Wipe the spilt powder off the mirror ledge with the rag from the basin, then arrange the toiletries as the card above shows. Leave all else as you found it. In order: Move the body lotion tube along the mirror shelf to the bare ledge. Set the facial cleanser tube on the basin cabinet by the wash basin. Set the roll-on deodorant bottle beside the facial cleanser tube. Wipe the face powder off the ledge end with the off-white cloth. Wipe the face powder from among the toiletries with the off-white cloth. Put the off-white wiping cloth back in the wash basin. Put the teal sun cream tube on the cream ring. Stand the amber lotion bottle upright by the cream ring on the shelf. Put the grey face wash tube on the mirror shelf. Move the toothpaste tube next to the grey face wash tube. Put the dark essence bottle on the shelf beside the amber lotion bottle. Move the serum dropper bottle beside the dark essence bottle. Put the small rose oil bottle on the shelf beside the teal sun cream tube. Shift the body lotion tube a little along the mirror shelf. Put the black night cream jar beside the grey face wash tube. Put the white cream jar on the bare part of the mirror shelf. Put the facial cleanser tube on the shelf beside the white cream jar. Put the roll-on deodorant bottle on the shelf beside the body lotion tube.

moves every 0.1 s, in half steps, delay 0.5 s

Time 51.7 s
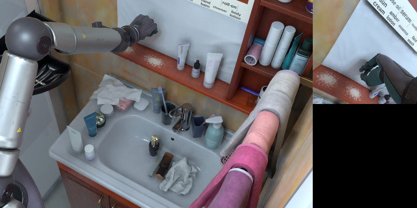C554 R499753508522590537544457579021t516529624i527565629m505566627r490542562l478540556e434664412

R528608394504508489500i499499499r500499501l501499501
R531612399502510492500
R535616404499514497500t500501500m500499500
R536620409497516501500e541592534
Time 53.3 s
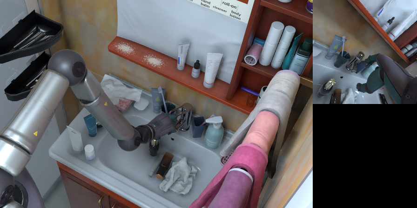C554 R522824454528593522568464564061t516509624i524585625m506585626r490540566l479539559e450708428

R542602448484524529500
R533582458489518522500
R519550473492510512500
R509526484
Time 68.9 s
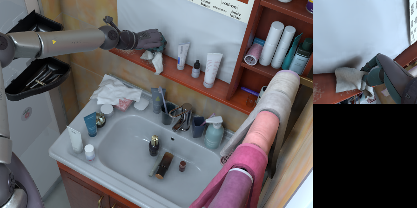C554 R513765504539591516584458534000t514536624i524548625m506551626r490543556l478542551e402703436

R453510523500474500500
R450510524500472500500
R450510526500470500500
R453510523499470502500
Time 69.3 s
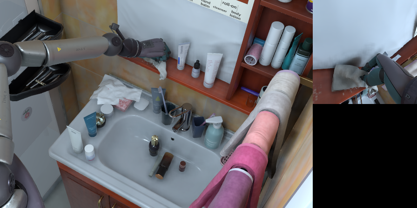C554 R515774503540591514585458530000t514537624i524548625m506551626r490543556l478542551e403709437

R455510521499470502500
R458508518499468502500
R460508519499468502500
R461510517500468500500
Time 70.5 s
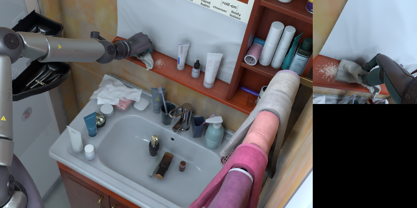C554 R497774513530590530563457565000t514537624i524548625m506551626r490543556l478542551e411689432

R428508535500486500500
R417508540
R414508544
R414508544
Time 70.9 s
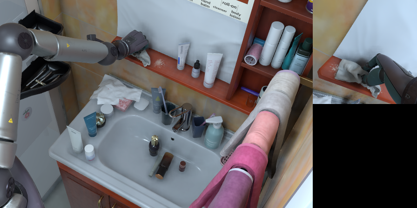C554 R492774517524591535551458575000t514537624i524548625m506551626r490543556l478542551e420683429

R414508544
R414508544
R417502540
R433472525
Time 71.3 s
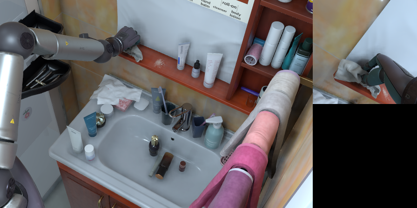C554 R482774523521591537545458578000t514537624i524548625m506551626r490543556l478542551e415684430

R454438504
R475402479
R486388453
R489402423
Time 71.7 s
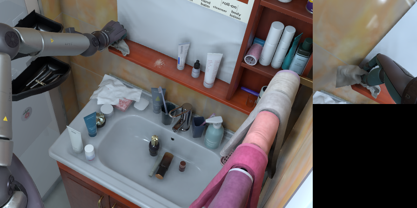C554 R470774530521591537545458579000t514537624i524548625m506551626r490543556l478542551e404687431

R490424396e484404432
R492448375e481412429
R494462362e484418427
R498474356e489426429
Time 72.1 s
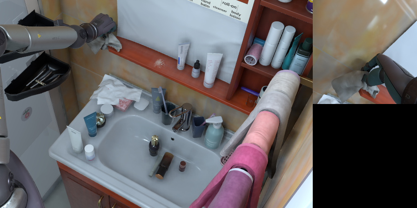C554 R463766531521591537545458579000t515537624i524548625m506551626r490543556l478542551e400679427

R505484354e497434432
R515500356e510446442
R527516359e522460457
R541534368e534478479
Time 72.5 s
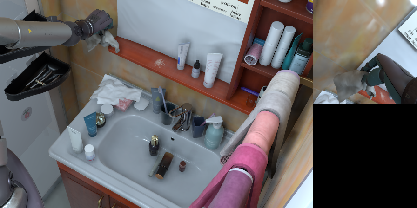C554 R461754515521590537545457579000t515537624i524548625m506551626r490543556l478542551e397664415

R553550376e546496502
R562562388e554512522
R564568395e560526534
R556562411e558530536
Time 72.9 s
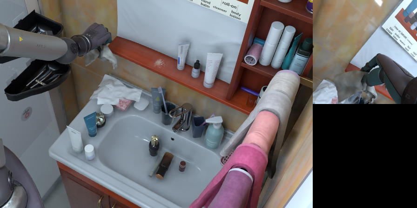C554 R463752493521590537545457579000t515537624i524548625m506551626r490543556l478542551e398655406

R544550428e548528533
R528530452e533520521
Re517512512
hold
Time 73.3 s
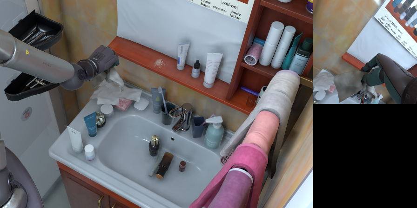C554 R471759475521591537545457579000t515537624i524548625m506551626r490543556l478542551e406655407

R502500494
hold
hold
hold
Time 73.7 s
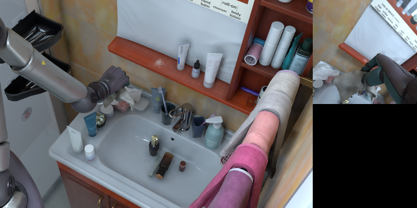C554 R478767464521591537545458579000t515537624i524548625m506551626r490543556l478542551e412659411

hold
hold
hold
hold
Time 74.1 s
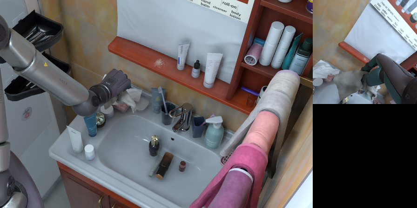C554 R479768464521591537545458579000t515537624i524548625m506551626r490543556l478542551e412659412

hold
hold
hold
hold
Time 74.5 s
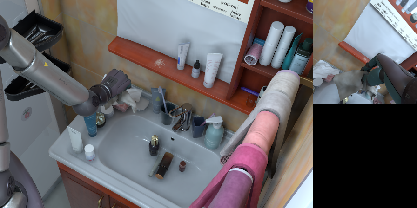C554 R479768464521591537545458579000t515537624i524548625m506551626r490543556l478542551e412659412

hold
hold
hold
hold
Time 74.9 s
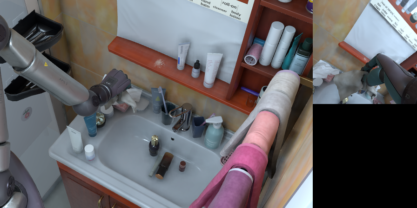C554 R479768464521591537545458579000t515537624i524548625m506551626r490543556l478542551e412659412

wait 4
R509488518500508500500
R522474543500516500500
R537458573500528500500
R546448591500536500500
R553444603500542500500
R555448608500544500500
R555462608500546500500
R556480606502544501500
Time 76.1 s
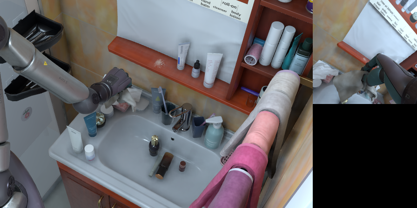C554 R481766467522591536549458577000t515537624i524548625m506551626r490543556l478542551e410659411

R555498602503544499500
R555514596503542499500
R551532584501540498500
R546546572501538498500e491668566
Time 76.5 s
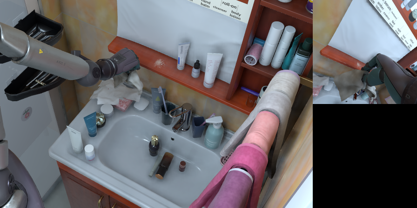C554 R490758483530591529564458564000t514537624i524548625m506551626r490543556l478542551e402664416

R535560549501532498500e502654551
R529568528501528498500
R525570508501520498500
R525564495500514500500
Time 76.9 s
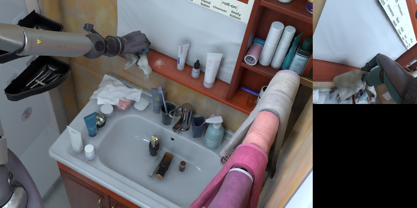C554 R499758499535591522578458547000t514537624i524548625m506551626r490543556l478542551e395686429

R532550485500510500500
R540534475500510500500
R550518470500510500500
R556508464500510500500
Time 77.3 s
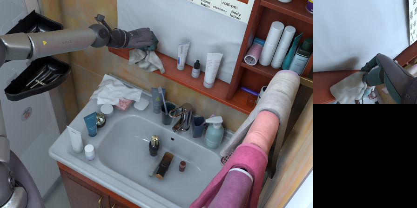C554 R505767507539591515585458533000t514537624i524548625m506551626r490543556l478542551e395707436

R551504466500510500500
R543504472
R527502481500506500500
R512502489
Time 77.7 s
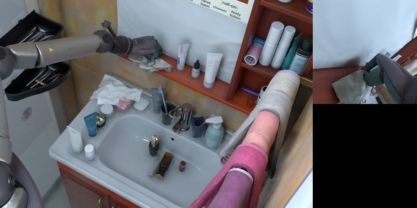C554 R510775506540591513586458528000t514537624i524548625m506551626r490543556l478542551e399714438

R492502499500500500500
R471502512501496498500
R450502524501492498500
R437502532500490500500
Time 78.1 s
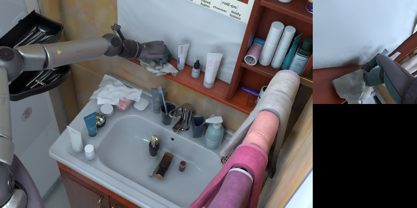C554 R517775502540591511588458524000t514537624i524548625m506552626r490543556l478542551e404714438

R430496534500488500500
R432482528500486500500
R443452513500478500500
R457422490502472501500
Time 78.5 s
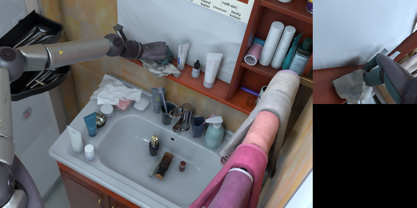C554 R517775502541591511588458524000t514537624i524548625m506552626r490543556l478542551e402715438

R466404464502464501500
R467406439500460500500
R461428414500458500500
R454454390500458500500
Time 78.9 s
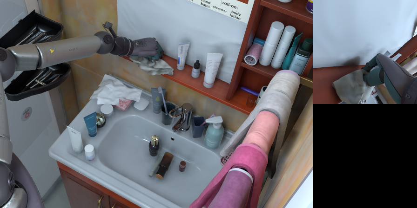C554 R507774507540591514586458529000t514537624i524548625m506551626r490543556l478542551e395712437

R450482375500458500500
R448502368500458500500
R453522367499458502500
R460540369499458502500e584434441
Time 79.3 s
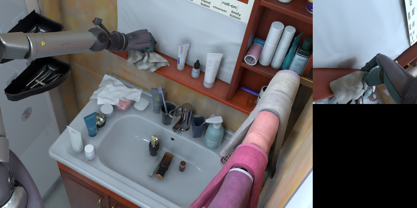C554 R501761502537591521579458544000t514537624i524548625m506551626r490543556l478542551e396686429

R469558376499458502500
R474570384499460502500
R480570399501466503500
R485558417501472503500
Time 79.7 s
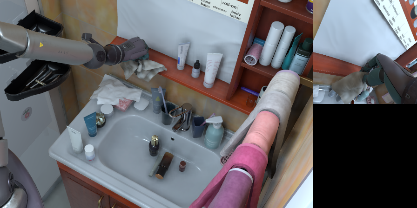C554 R494758484532590528567457561000t514537624i524548625m506551626r490543556l478542551e406663415

R491538444
R493518470499490502500
hold
hold
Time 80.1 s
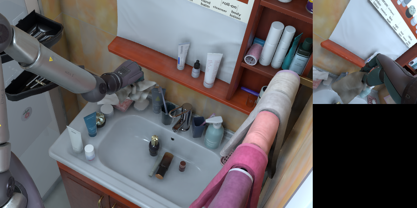C554 R490766466525590534552457574000t514537624i524548625m506551626r490543556l478542551e418660412

hold
hold
hold
hold
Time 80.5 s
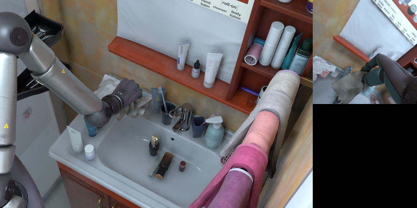C554 R488772458521591537545458579000t515537624i524548625m506551626r490543556l478542551e423662413

hold
hold
hold
hold
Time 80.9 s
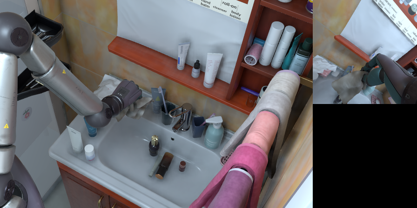C554 R488772457521591537545458579000t515537624i524548625m506551626r490543556l478542551e424662413

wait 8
R516516488496500499500
R534534479490502497500
R561558467481504494500
R578574460471506491500
R590586456466508489500e535574547
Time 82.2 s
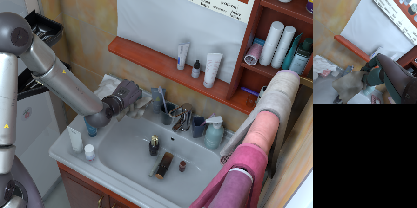C554 R488772457521591537545458579000t515537624i524548625m506551626r490543556l478542551e424662413

R595592453466510487500
R595596453468510488500
R597596454471512491500
R597598454475512494500
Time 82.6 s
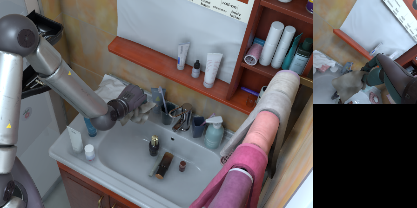C554 R495780454524593529545463581000t515537624i524548625m506551626r490543556l478542551e428667417

R595600453480512498500e565600521
R593604452485512501500
R593604454490512505500
R593606454494512511500
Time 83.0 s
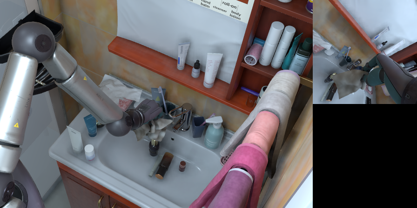C554 R511795446530595511548475584000t514537624i524548625m506551626r490543556l478542551e435681424

R593606452499512515500
R592608450504514520500e618586440
R590608449507514525500e623584420
R585608452508516532500e621588405
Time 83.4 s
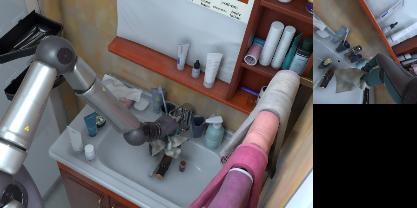C554 R526811439531595499553484583000t514537624i524548625m506551626r490543556l478542551e446696426

R581602453508516534500e615588392
R566588458507516530500
R548574467505514525500
R526570483
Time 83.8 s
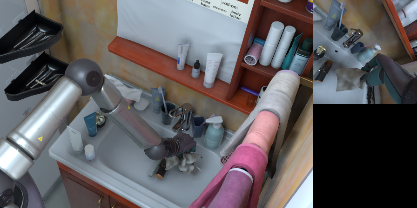C554 R540829433521598497560489579000t514537624i524548625m506551626r490543556l478542551e464709418

R511574497
R502580507
R499582508
R497582510500500500500
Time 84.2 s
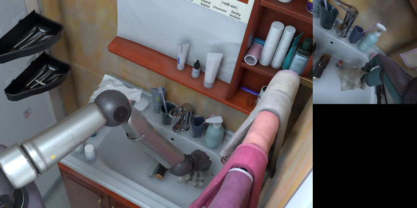C554 R551844426503600500568498574000t514537624i524548625m506551626r490543556l478542551e480722404

R497582510
R497576510
R498568508
R498546506
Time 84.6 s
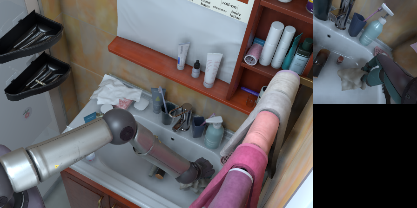C554 R552856427500600500569500572000t514537624i524548625m506551626r490543556l478542551e482735399

hold
hold
hold
hold
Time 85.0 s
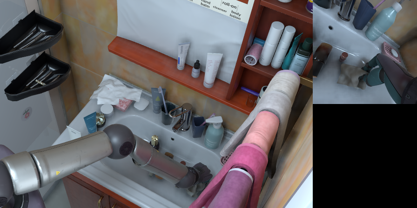C554 R552868428499600500569500572000t514537624i524548625m506551626r490543556l478542551e480749396

hold
hold
hold
R496498499
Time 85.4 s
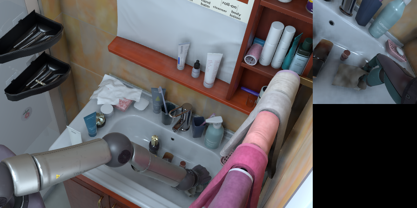C554 R552872429500600500569500572000t514537624i524548625m506551626r490543556l478542551e479753394

R496498501
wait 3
Rt507543476i492479489m497477486
Rt505531485i495488494m499487491r500500502l500499501
Rt502507496i500508501m500505497r500499503l500499503
Rt501489500i501521502m500517499r500498508l501497506
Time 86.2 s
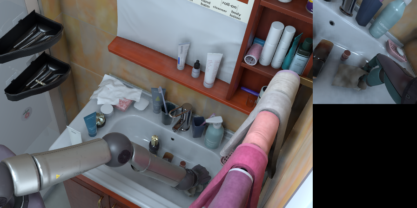C554 R552872429500600500569500572000t514537624i524548625m506551626r490543556l478542551e479753395

Rt501485501i499521500m501518500r500499505l501498507
Rt500483502i499517499m501515501
Rt500493501i499506499m500505501r500500502
Rt500499500i500501500r500499503
R499496497m500498500r500500502
R499478497i500499500r500500502
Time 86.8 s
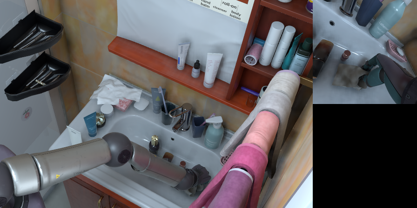C554 R552872429500600500569500572013t515534623i525561626m506562624r490541562l479539556e479753395

R499456497r500500501
R498430499
R496418499
R496418499
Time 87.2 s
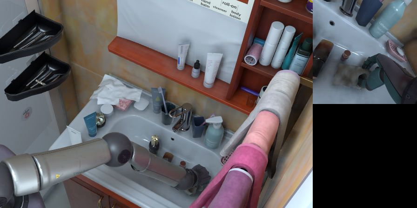C554 R552872429500600500569500572033t515523625i524571625m506571626r490540565l479539559e479753395

R497428497
R497450497
hold
hold
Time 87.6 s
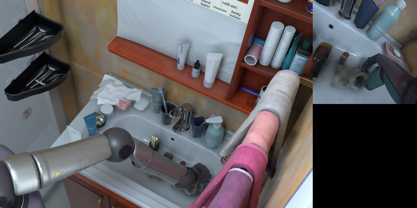C554 R552865429500600500569500572032t515523625i524570625m506570625r490540566l479539559e481743398

hold
hold
hold
R479490508503502503500t500489500i500511500m500512500
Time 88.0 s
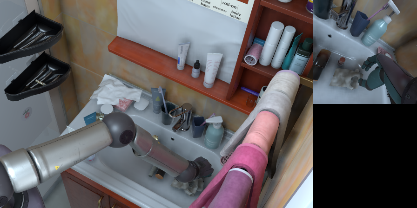C554 R552855429500600500569500572032t515523625i524570625m506570625r490540566l479539559e481733400

R457480516507504504500t500488500i500512500m500513500
R426466528512506508500
R402458531515508511500
R382450533520510515500e469424543
R374446531524512518500t500499500
